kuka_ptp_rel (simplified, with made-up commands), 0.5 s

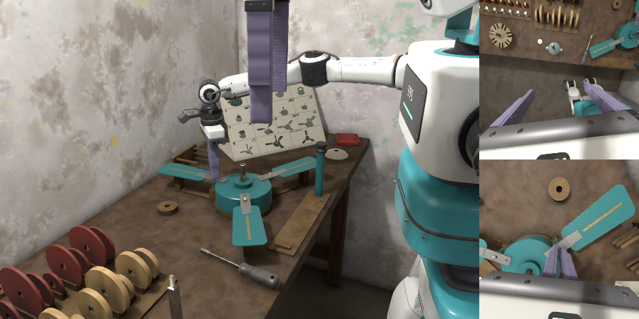R joints 87 28 -101 46 -84 79 168, 620 -303 90, 0 0 -100, 49 -87 0, 9. L joints -18 140 53 91 -40 106 -139, 362 251 493, 0 0 -100, 0 -100 0, 128. Torso joints 377. Base. Camera 289 736 626, 21 -89 -41, -97 -22 -3

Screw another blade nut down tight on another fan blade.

R: PTP_REL {A1 0.01, A2 0.09, A3 0.02, A4 0.14, A5 -0.02, A6 -0.02, A7 -0.01}
R: GRIP(23.9)
L: PTP_REL {A1 0.04, A2 0.02, A3 0.02, A4 0.04, A5 0.03, A6 0.00, A7 0.05}
